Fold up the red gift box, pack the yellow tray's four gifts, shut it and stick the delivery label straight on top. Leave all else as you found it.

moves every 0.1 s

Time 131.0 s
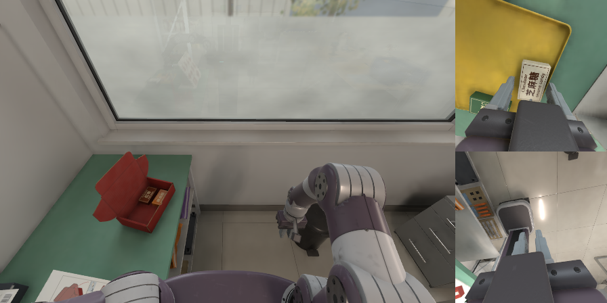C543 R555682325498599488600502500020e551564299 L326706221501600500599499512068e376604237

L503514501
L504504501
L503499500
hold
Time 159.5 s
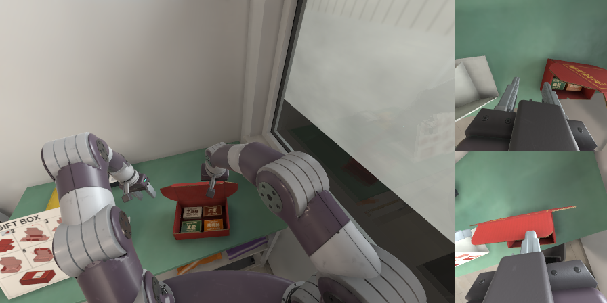C543 R482647361484595527599514508000e523556296 L410667361517598507598483508049e422561316

R501535487498500501500
R501534491
R501531495
R501525499
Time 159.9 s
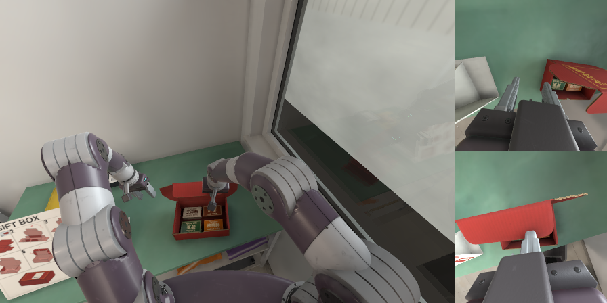C544 R482659358483595526599515508000e521560297 L410668361517598507598483508049e422561315

R501519504
R501516506
R501511505
R501505502
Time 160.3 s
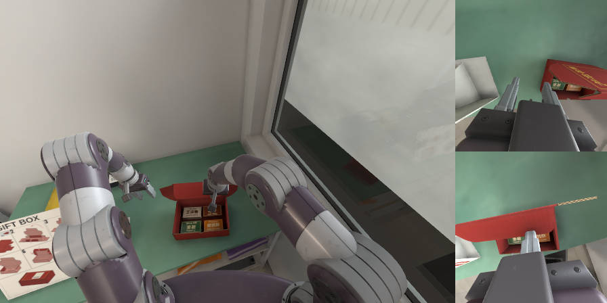C544 R482666360483595526599515508000e520564301 L410668361517598507598483508049e422561315

hold
hold
R505504496499500498500
R508507492497499497500
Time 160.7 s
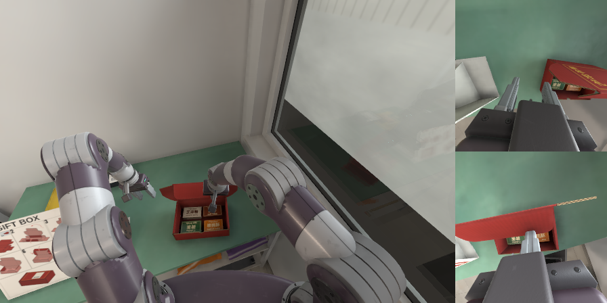C544 R483667359485596525599513508000e519565301 L410667361517598507598483508049e422561315

R511504486494499496500
R516499482493499496500
R530498489494500497500
R544500499494500498512
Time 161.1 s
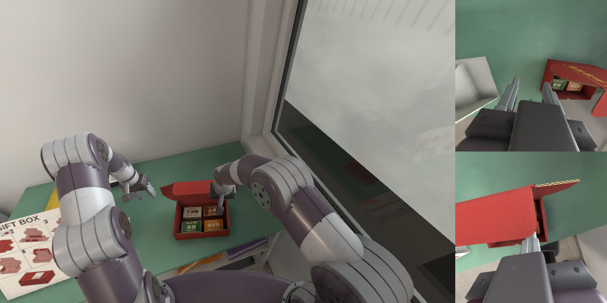C544 R492667355489598517599510508000e522563301 L410667361517598507598483508049e423561315

R551500506495499499500
R552500508495499499511
R548501512496500500500
R543502517496500501513
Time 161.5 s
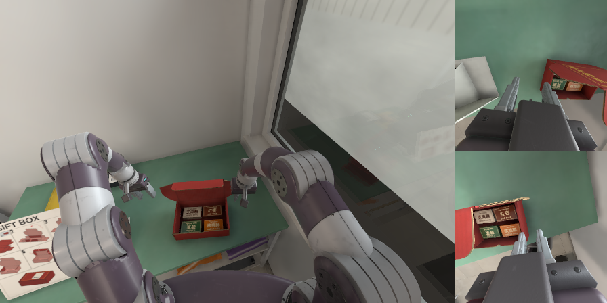C544 R512668359488599510599511509035e531562304 L410667361517598507598483508049e422561315

R537503526495499503500 L501499500
R530503534495499505513 L502499503
R515503538497500504500 L504500513
R500501538 L506500522
